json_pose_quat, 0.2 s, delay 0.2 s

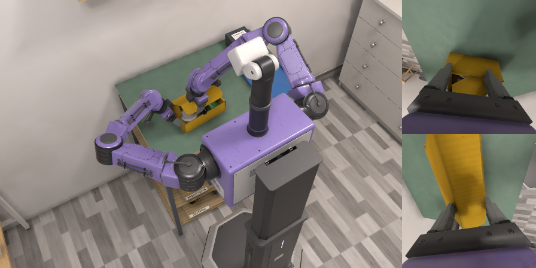R 471 6 145, 31 2 -95, -95 -6 -31, 68. L 507 97 73, 3 -43 -90, 100 8 0, 76. Base. Camera -555 496 1475, 53 -26 -81, -51 -86 -6
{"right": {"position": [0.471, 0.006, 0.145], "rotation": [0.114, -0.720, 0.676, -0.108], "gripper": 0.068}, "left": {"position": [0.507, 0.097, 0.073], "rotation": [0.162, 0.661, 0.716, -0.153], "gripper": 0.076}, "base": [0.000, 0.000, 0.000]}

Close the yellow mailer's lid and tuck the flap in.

{"right": {"position": [0.497, 0.008, 0.117], "rotation": [0.089, -0.724, 0.679, -0.086], "gripper": 0.062}, "left": {"position": [0.508, 0.095, 0.059], "rotation": [0.157, 0.663, 0.717, -0.146]}}
